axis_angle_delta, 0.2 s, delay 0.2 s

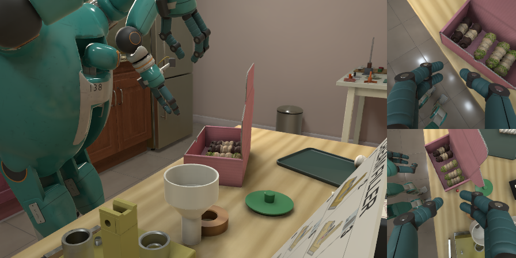R 458 -182 335, 15 37 -92, 93 -38 0, 28, tips 0 -23 145, 12 22 146, -12 22 146. L 357 29 152, 43 29 -86, 58 -82 1, 27, tips 0 23 145, 12 -21 147, -12 -22 146. Base. Camera 651 -939 403, -22 93 -30, 97 23 0

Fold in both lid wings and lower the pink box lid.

right position: 0.5 -0.1 -1.6; thumb: 0.0 -0.1 0.0; index: 0.0 0.0 0.0; middle: 0.0 0.0 0.0
left position: 1.1 1.0 1.3; rotation: -0.07 0.26 -0.96 1.8; gripper: 2.8; thumb: 0.0 0.0 0.0; index: 0.0 0.0 0.0; middle: 0.0 0.0 0.0
base: 0.0 0.0 0.0
